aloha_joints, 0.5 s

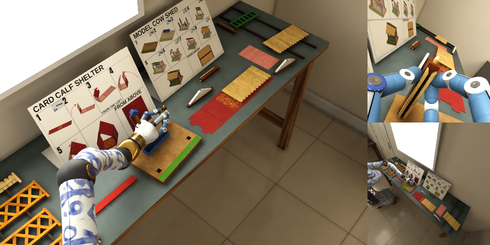R joints 32 75 -24 71 53 -49 81, 485 -646 95, 17 -99 -2, -99 -16 -2, 9, tips 0 -18 146, 6 8 143, -6 8 143. Torso joints 513. Base. Camera -267 61 1207, 45 -49 -75, -73 -68 0
[0.557, 1.313, -0.420, 1.247, 0.933, -0.855, 1.405, 0.06, 0.000, -0.018, 0.146, 0.006, 0.008, 0.143, -0.006, 0.008, 0.143, 0.513, 0.000, 0.000, 0.000]

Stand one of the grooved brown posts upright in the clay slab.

[0.569, 1.232, -0.403, 1.293, 0.933, -0.718, 1.352, 0.18, 0.000, -0.027, 0.146, 0.017, 0.013, 0.145, -0.016, 0.012, 0.145, 0.513, 0.000, 0.000, 0.000]
